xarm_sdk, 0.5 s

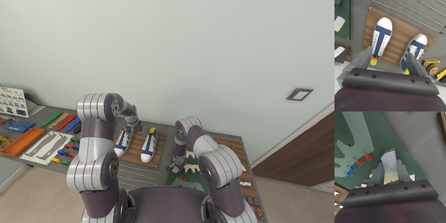R 330 -64 33, 0 0 -100, 64 77 0, 37. L 455 215 250, 0 0 -100, 0 100 0, 94. Base. Camera 25 3 884, 72 2 -69, 2 -100 0
right.set_servo_cartesian([330.5, -64.2, 32.5, -179.8, 0.1, 140.6])
right.set_gripper_position(332)
left.set_servo_cartesian([455.0, 214.9, 250.3, -180.0, -0.1, 180.0])
left.set_gripper_position(850)
base.move(0.0, 0.0, 0.0)

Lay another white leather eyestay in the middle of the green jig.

right.set_servo_cartesian([331.7, -64.2, 29.3, -179.8, 0.1, 140.0])
right.set_gripper_position(302)
left.set_servo_cartesian([454.9, 215.1, 250.4, -180.0, 0.0, 180.0])
base.move(0.1, 0.1, 0.0)
